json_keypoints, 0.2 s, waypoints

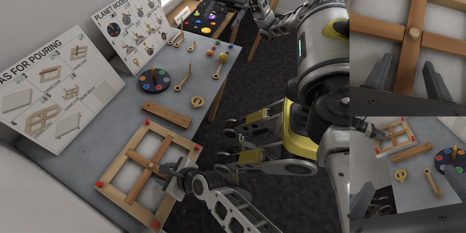R 363 -190 263, 26 85 -46, 95 -30 -1, 110. L 377 373 30, 65 -10 -75, -15 -99 0, 50. Base. Camera 279 489 604, 22 -50 -84, -93 -36 -2
{"right": {"points": [331.1, -292.3, 317.5, 300.5, -170.9, 263.1, 424.5, -209.8, 261.9]}, "left": {"points": [299.3, 384.6, 120.2, 372.1, 338.4, 29.8, 382.4, 407.5, 29.7]}, "base": [0.0, 0.0, 0.000]}

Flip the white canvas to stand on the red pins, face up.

{"right": {"points": [331.0, -292.4, 317.5, 300.4, -171.0, 263.1, 424.5, -209.9, 262.0]}, "left": {"points": [291.9, 385.9, 135.3, 364.8, 339.1, 45.2, 375.1, 408.1, 44.7]}, "base": [0.0, -0.1, 0.000]}
